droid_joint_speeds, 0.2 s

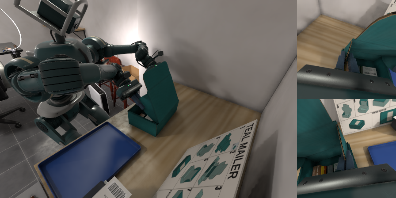R joints 111 19 -110 122 -126 100 127, 470 -90 136, 77 -30 -57, -38 -92 -3, 2. L joints 85 47 -79 121 -135 66 61, 540 106 162, 77 -29 -57, -33 -94 2, 12. Torso joints 258. Base. Camera 632 -559 512, -23 79 -56, 96 29 1

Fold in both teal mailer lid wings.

[0.12, -0.55, -0.66, 0.10, -0.37, 0.21, 0.79, 1.00, -0.10, 0.16, -0.14, 0.20, -0.28, -0.14, 0.17, 0.89, -0.006, 0.000, 0.000, 0.00]
